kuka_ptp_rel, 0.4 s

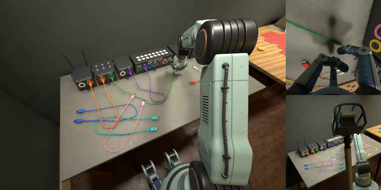R joints 27 32 81 2 44 13, 536 -300 43, 18 -16 -97, 73 -64 24, 28, tips 0 28 102, 16 10 133, -17 10 133. Torso joints 166. Base. Camera 48 180 589, 56 -25 -79, -41 -91 0

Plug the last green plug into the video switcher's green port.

PTP_REL {A1 -1.51, A2 2.26, A3 2.60, A4 -0.70, A5 -5.41, A6 1.88}
GRIP(28.1)
